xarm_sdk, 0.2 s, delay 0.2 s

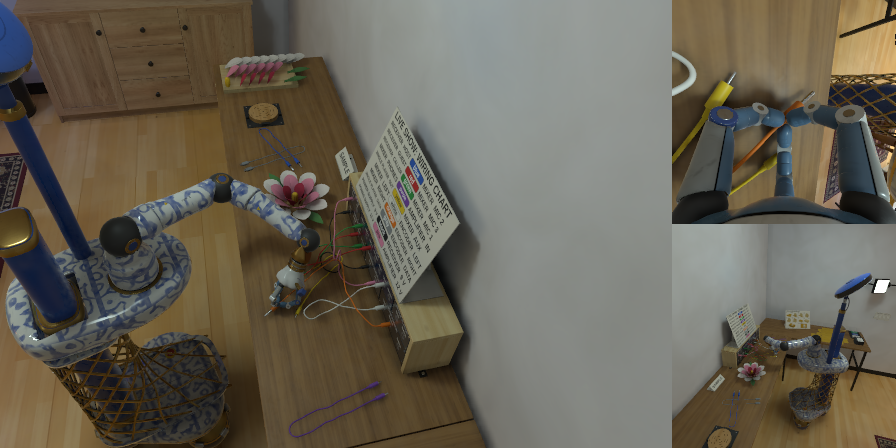R 423 -230 21, -53 -18 -83, -67 68 28, 6, tips 0 -8 132, 11 6 130, -11 7 131. Base. Camera 49 -1073 1430, 38 56 -74, 86 -51 5
arm.set_servo_cartesian([422.9, -230.1, 21.3, 161.0, -28.9, -125.9])
arm.set_gripper_position(37)
arm.move_thumb(0.0, -8.3, 131.7)
arm.move_index(10.6, 6.0, 129.9)
arm.move_middle(-10.9, 6.8, 130.8)
base.move(0.0, 0.0, 0.0)

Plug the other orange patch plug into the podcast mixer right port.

arm.set_servo_cartesian([422.9, -230.2, 70.3, 161.0, -29.0, -125.9])
arm.set_gripper_position(0)
arm.move_thumb(0.0, -2.6, 128.4)
arm.move_index(5.2, 3.0, 127.4)
arm.move_middle(-4.9, 2.9, 127.4)
base.move(0.1, 0.0, 0.0)
